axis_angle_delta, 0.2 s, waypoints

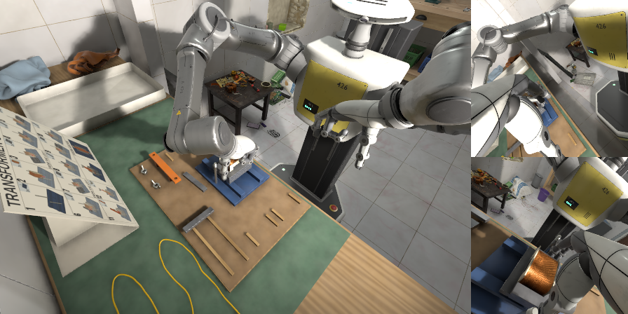R 532 -20 75, -1 -4 -100, -100 -3 1, 93, tips 9 -5 133, 26 104 136, 8 105 135, -11 46 60. L 414 191 244, 0 -1 -100, 14 99 -1, 103, tips 9 9 133, 26 -111 135, 7 -111 135, -11 -44 71. Base. Camera 844 303 602, -46 -49 -74, -75 66 3

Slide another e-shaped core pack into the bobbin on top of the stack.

right position: 0.0 0.1 0.1; rotation: 0.19 -0.98 0.01 0.4; gripper: 9.3; thumb: 0.0 0.1 0.0; index: 0.0 0.0 0.0; middle: 0.0 0.0 0.0; ring: 0.0 -0.1 0.0
left position: 0.0 0.0 0.0; gripper: 10.4; thumb: 0.0 0.0 0.0; index: 0.0 0.0 0.0; middle: 0.0 0.0 0.0; ring: 0.0 0.1 0.0
base: 0.0 0.0 0.0
